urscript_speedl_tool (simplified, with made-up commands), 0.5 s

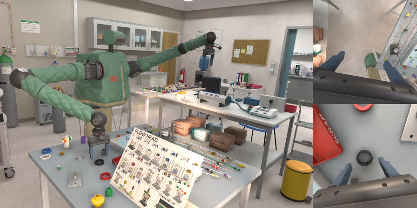R -291 591 1166, 0 100 0, -80 0 -59, 76. L 414 94 1833, 0 100 0, -66 0 -75, 110. Base. Camera 642, 1 23 97, 100 -5 0

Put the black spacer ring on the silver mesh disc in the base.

right: speedl(in_tool([0.001, -0.002, 0.011, 0.00, 0.00, 0.00]), a=5)
right: rq_move(94)
left: speedl(in_tool([0.000, 0.000, 0.000, 0.00, 0.00, 0.00]), a=5)
left: rq_move(0)
set_base([0.000, 0.000, 0.000])
